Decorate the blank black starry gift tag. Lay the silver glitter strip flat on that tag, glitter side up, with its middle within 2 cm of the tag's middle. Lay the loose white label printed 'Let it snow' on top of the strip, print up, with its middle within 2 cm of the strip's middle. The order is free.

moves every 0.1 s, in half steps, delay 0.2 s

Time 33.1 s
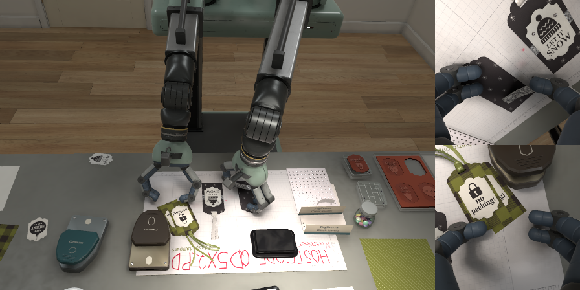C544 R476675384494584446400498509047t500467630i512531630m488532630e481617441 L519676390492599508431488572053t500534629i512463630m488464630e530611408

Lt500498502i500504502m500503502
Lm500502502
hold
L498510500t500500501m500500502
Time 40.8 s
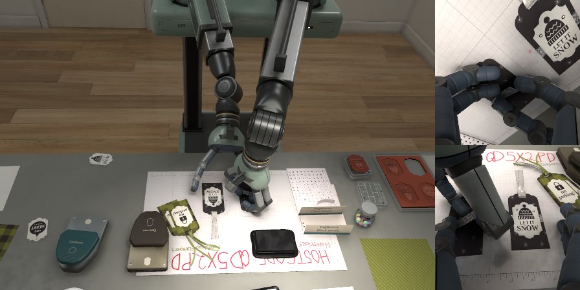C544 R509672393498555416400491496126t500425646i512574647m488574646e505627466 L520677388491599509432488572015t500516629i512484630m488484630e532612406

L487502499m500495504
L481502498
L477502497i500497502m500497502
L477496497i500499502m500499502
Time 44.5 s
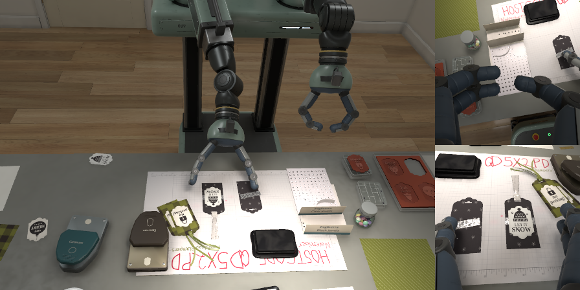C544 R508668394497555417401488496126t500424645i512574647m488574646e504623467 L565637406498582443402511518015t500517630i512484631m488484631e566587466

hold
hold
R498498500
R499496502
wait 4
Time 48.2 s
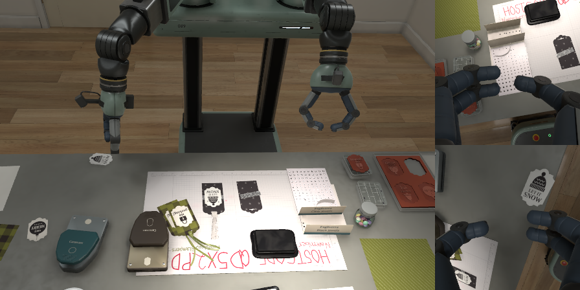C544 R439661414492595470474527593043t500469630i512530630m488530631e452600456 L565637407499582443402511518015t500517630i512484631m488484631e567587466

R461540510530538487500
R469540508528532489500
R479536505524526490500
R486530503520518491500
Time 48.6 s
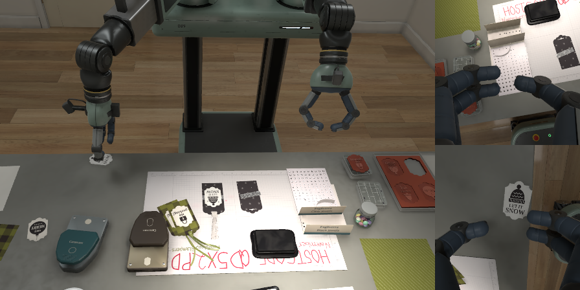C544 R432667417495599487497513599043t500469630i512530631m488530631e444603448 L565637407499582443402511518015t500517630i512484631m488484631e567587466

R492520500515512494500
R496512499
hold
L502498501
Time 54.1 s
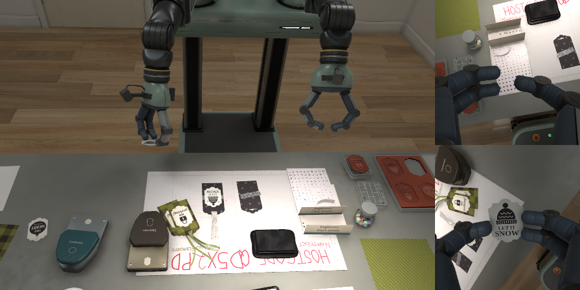C544 R468654410495589456441533574033t500473630i512523631m488523631e473596462 L565637407499582443402511518015t500517630i512484631m488484631e567587467

R588500482493456514500
R586504483493456514500
R586506483495456514500
R586510483501456514500
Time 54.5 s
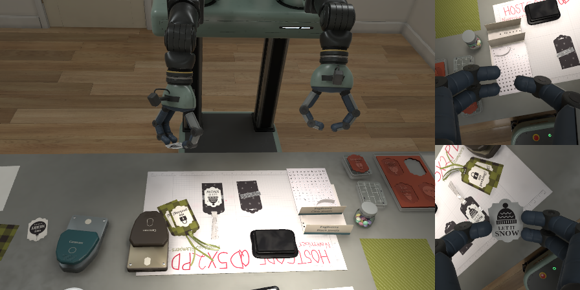C544 R482653408498588452422529556033t500473630i512523631m488523631e482596461 L565637407499582443402511518015t500517630i512484631m488484631e567587467

R586514483508456515500
R584518481512458516500
R582520482516458517500
R580522482520458516500
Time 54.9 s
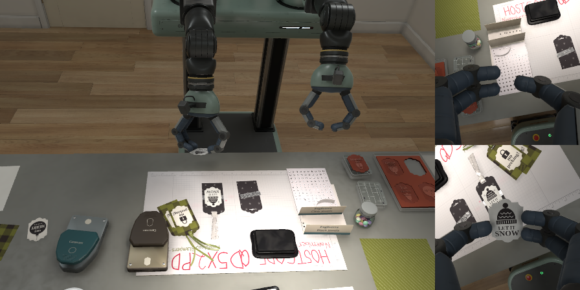C544 R496655405503588453409521535033t500473630i512523631m488523631e491598459 L565637407499582443402511518015t500517630i512484631m488484631e567587467

R580522482522460513500
R578524481524460513500
R576526481525462510500
R568526483525464510500
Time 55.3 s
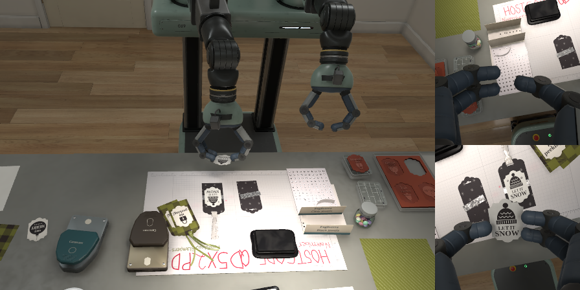C544 R509659402504593464402510516033t500473630i512523631m488523631e500599450 L565637407499582443402511518015t500517630i512484631m488484631e567587467

R558524486523468509500
R547520489520474505500
R535516491516480504500
R521510495
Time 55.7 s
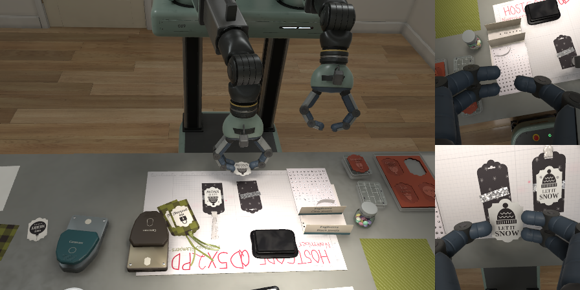C544 R520663400504597477400504497033t500473630i512523631m488523631e510601439 L565637407499582443402511518015t500517630i512484631m488484631e567587467

hold
R504500499502498500500
hold
hold
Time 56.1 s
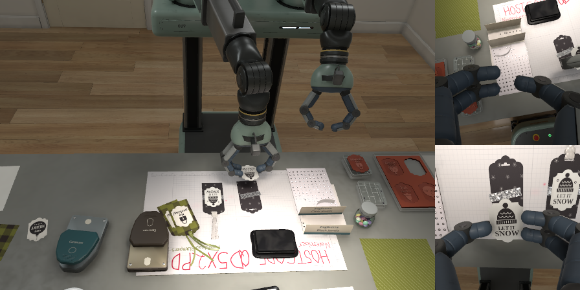C544 R523665399504598483401502490033t500473630i512523631m488523631e514602433 L565637407499582443402511518015t500517630i512484631m488484631e567587467

R500498500
R501504496502500501500
R502512485509500502500
R504524474516500504500
R504534464520500505500
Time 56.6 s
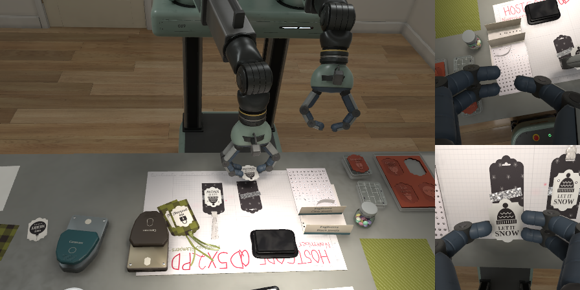C544 R523665399504599484401503490033t500473630i512523631m488523631e514602433 L565637407499582443402511518015t500517630i512484631m488484631e567587467

R503538462520500505500
R504538466517500504500
R502534475515500502500
R502528485
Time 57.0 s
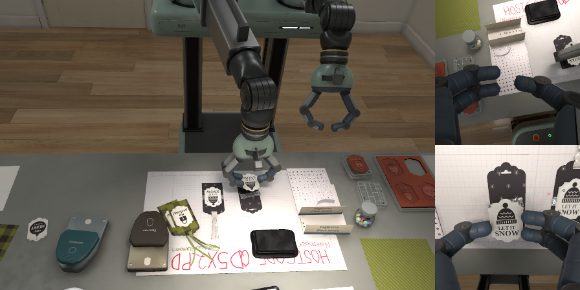C544 R524670394502600493400501490033t500473630i512523631m488523631e516606423 L565637407499582443402511518015t500517630i512484631m488484631e567587467

R500520492
R501512496502500501500
R500506498
hold
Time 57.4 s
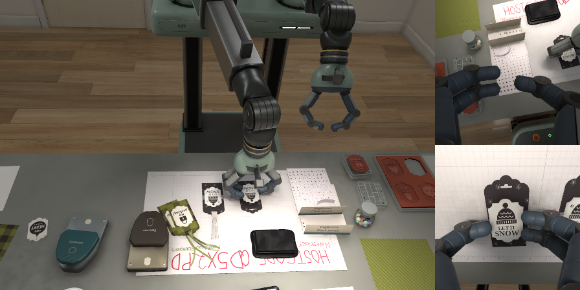C544 R524675391501600500400500490033t500473630i512523631m488523631e517610415 L565637407499582443402511518015t500517630i512484631m488484631e567587467

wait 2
Ri500498499m500498499
Rt500501500i500499500m500499500
Rt500499500i500501500m500501500
Rt500496500i500503500m500503500
Rt500494500i500506500m500506500
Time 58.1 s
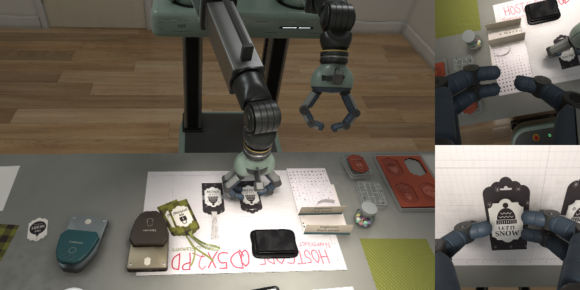C544 R524676391500600500400500490033t500473630i512523631m488523631e518611415 L565637407499582443402511518015t500517630i512484631m488484631e567587467

Rt500496500
Rt500499500
hold
hold
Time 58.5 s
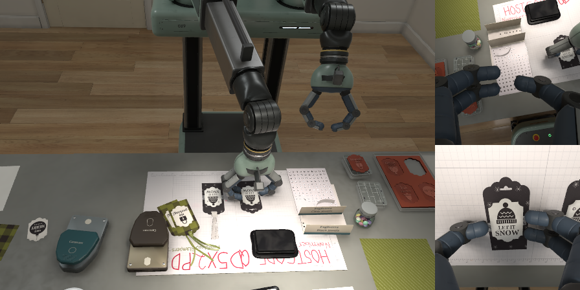C544 R524676391500600500400500490042t500469630i512528631m488528631e518611415 L565637407499582443402511518015t500517630i512484631m488484631e567587467

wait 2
R500486502
R499470502498500499500
R496438509487500497500
R492414516476500494500
R488412526465502492500
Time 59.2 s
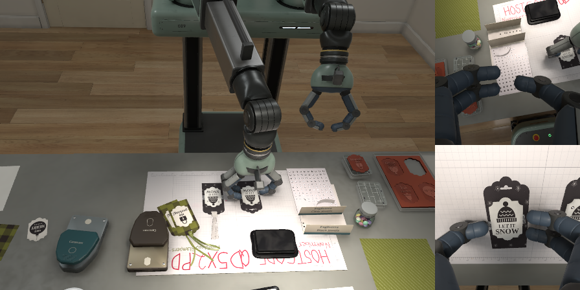C544 R524675391500600500400500490043t500469630i512529631m488529631e518610415 L565637407499582443402511518015t500517630i512484631m488484631e567587467

R482424529460502489500
R480442536456502488500
R475450541456502488500
R470452555454504489500
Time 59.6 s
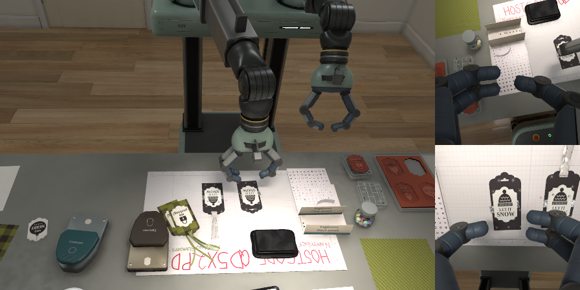C544 R523662394504599484400502491043t500469630i512529631m488529631e514599428 L565637407499582443402511518015t500517630i512484631m488484631e567587466

R464448564456504490500
R458446572469504493500
R458448572483504496500
R468462553491504498500
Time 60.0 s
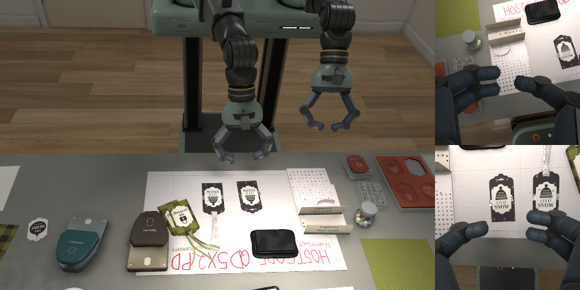C544 R518654401510591460401507491043t500469630i512529631m488529631e507596449 L565637407499582443402511518015t500517630i512484631m488484631e567587467

R483478531493502498500
hold
hold
hold
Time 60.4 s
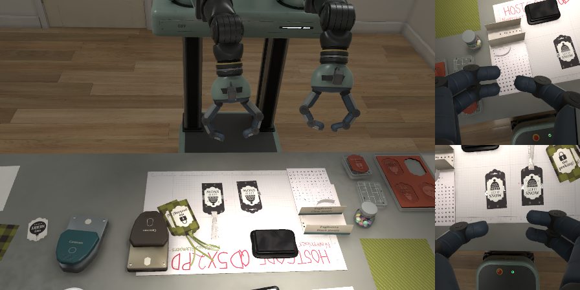C544 R513647410511587452401508492043t500469630i512529631m488529631e501592464 L565637407499582443402511518015t500517630i512484631m488484631e567587467

hold
hold
hold
hold
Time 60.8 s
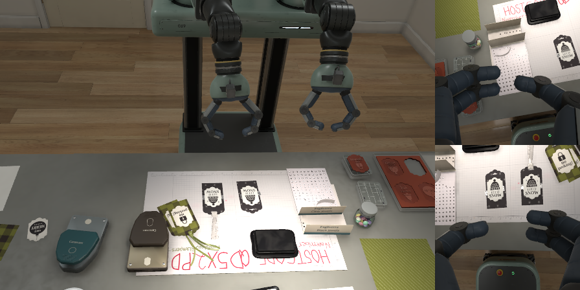C544 R513647411511587451401508492043t500469630i512529631m488529631e501592465 L565637407499582443402511518015t500517630i512484631m488484631e567587467

hold
hold
hold
hold
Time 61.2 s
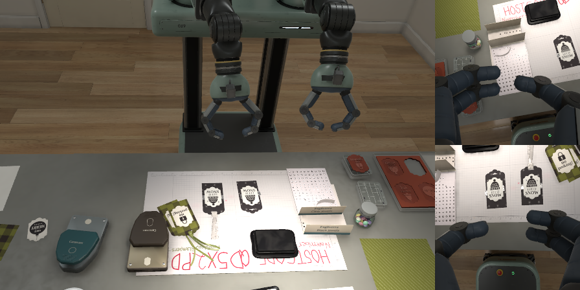C544 R513647411511587451401508492043t500469630i512529631m488529631e501592465 L565637407499582443402511518015t500517630i512484631m488484631e567587467

done
